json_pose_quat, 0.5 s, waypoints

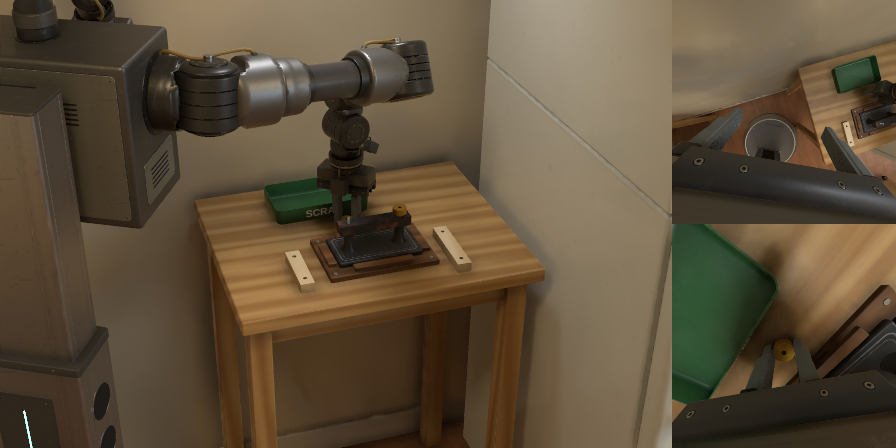R 506 -375 819, 0 -1 -100, -20 -98 1, 27. L 337 19 1171, 34 0 -94, 1 -100 0, 110. Base. Camera -1361 -798 1930, 84 20 -51, 23 -97 -1
{"right": {"position": [0.506, -0.375, 0.819], "rotation": [0.003, 0.995, -0.098, -0.001], "gripper": 0.027}, "left": {"position": [0.337, 0.019, 1.171], "rotation": [0.000, -0.985, -0.004, -0.175], "gripper": 0.110}, "base": [0.000, 0.000, 0.000]}

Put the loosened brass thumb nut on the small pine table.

{"right": {"position": [0.506, -0.375, 0.816], "rotation": [0.003, 0.995, -0.096, 0.000], "gripper": 0.042}, "left": {"position": [0.336, 0.019, 1.171], "rotation": [-0.001, -0.985, -0.004, -0.170]}}
